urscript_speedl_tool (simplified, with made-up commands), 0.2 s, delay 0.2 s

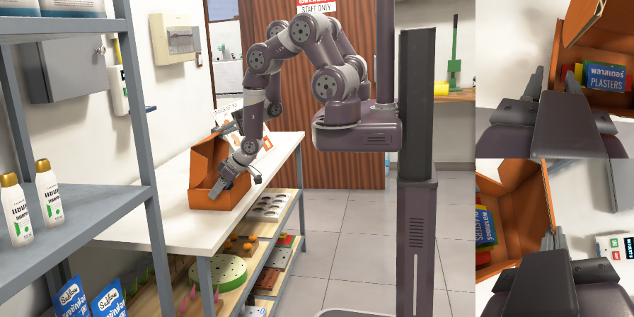R -97 323 1555, -92 27 -29, -31 -95 11, 6. L -119 495 1387, -61 76 21, 33 0 94, 42. Base. Camera 1339, -2 27 96, 100 9 0

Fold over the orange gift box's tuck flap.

right: speedl(in_tool([0.018, -0.019, -0.020, -0.10, 0.01, -0.05]), a=5)
right: rq_move(254)
left: speedl(in_tool([0.124, -0.126, -0.071, -0.34, 0.13, 0.39]), a=5)
left: rq_move(141)
set_base([0.000, 0.000, 0.00])
